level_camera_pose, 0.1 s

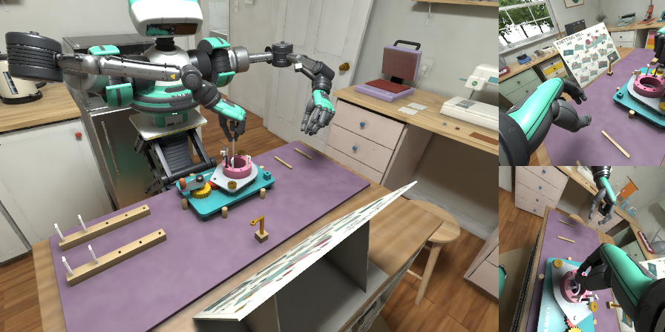R -33 386 703, 4 100 1, 97 -4 23, 0, tips 15 39 125, 16 53 126, 7 44 64, -10 43 57, -22 42 52. L 205 381 772, -37 88 -29, -21 23 95, 31, tips 15 -24 124, 23 -69 125, 6 -70 125, -10 -40 66, -22 -39 60. Base. Camera 558, 2 57 82, 100 -4 0
R492597426504600501597496523000t500500500i500500500m500500500r500500500l500500500 L551595443463588471479523595031t500500500i500500500m500500500r500500500l500500500 B500500500

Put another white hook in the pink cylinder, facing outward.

Rt501508497i501491497m500500501 Lm500499500
